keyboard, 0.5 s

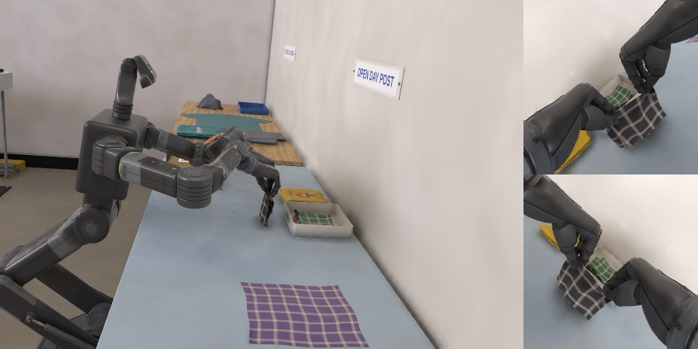R 77 533 1635, 22 95 22, 87 -29 39, 0, tips 13 43 124, 21 50 125, 3 51 127, -13 47 122, -27 49 109. L 71 536 1726, 28 94 -18, -92 32 21, 0, tips 14 -38 126, 20 -53 126, 3 -51 127, -13 -47 122, -28 -49 110. Base. Camera 674, 3 28 96, 100 -10 0

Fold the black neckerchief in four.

R> s1 thumb 0 -3 1 index 0 2 1 middle 0 2 1 ring 0 1 0 little -1 2 0 L> r1 s1 thumb 0 2 1 index 0 -1 1 middle 0 -1 0 ring 0 -2 0 B 0 0 -0.1
